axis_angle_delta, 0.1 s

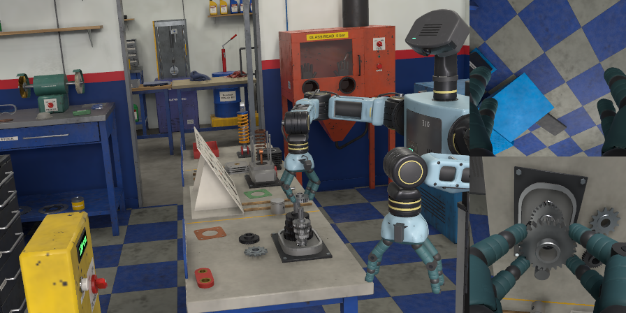R 434 -141 979, 0 0 -100, 100 5 0, 37, tips 19 -27 131, 19 27 131, -19 26 131, -19 -26 131. L 413 491 1001, 0 0 -100, -77 64 0, 110, tips 19 63 131, 19 -63 131, -19 -63 131, -19 63 131. Base. Camera 890 1454 1517, -16 -96 -24, -98 18 -7

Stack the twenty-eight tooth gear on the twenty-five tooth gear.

right position: -0.1 0.1 -1.6; rotation: -0.08 0.09 0.99 0.5; gripper: 2.2; thumb: 0.0 1.3 -0.3; index: 0.0 -2.0 -0.6; middle: 0.0 -1.9 -0.6; ring: 0.0 1.9 -0.6
left position: 0.0 0.0 0.0; rotation: 1.00 -0.03 -0.02 0.1; gripper: 11.0; thumb: 0.0 0.1 0.1; index: 0.0 -0.1 0.0; middle: 0.0 0.0 0.0; ring: 0.0 0.1 0.0
base: 0.0 0.0 0.0
